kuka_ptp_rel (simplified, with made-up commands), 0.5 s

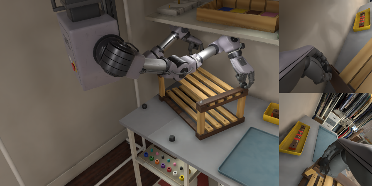R joints 55 -17 41 -47 -100 94, 657 -198 231, 0 0 -100, 7 -100 0, 25, tips 15 27 124, 22 66 125, 5 68 126, -12 43 56, -28 40 51. L joints 37 -6 85 3 -85 -12, 652 201 230, 1 0 -100, -97 25 -1, 26, tips 16 -26 125, 22 -66 126, 5 -67 126, -12 -43 55, -28 -40 51. Torso joints 688. Base. Camera -189 -1011 924, 29 79 -54, 91 -41 -11

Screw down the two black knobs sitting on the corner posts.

R: PTP_REL {A1 -15.05, A2 1.73, A3 32.33, A4 15.54, A5 17.28, A6 -60.95}
R: GRIP(33.7)
R: SET_thumb({thumb_x 0.1, thumb_y -2.4, thumb_z 0.4})
R: SET_index({index_x 0.0, index_y 2.4, index_z 0.0})
R: SET_middle({middle_x 0.0, middle_y 1.3, middle_z 0.1})
R: SET_ring({ring_x -0.2, ring_y -1.3, ring_z 6.6})
R: SET_little({little_x 0.7, little_y -1.8, little_z 5.6})
L: PTP_REL {A1 3.72, A2 -9.73, A3 -15.83, A4 -40.95, A5 -0.48, A6 55.81}
L: GRIP(33.6)
L: SET_thumb({thumb_x -1.1, thumb_y 1.8, thumb_z 0.0})
L: SET_index({index_x 0.6, index_y -3.6, index_z 0.1})
L: SET_middle({middle_x 0.0, middle_y -1.6, middle_z 0.0})
L: SET_ring({ring_x -0.1, ring_y 2.0, ring_z 8.3})
L: SET_little({little_x 0.4, little_y 2.1, little_z 7.3})
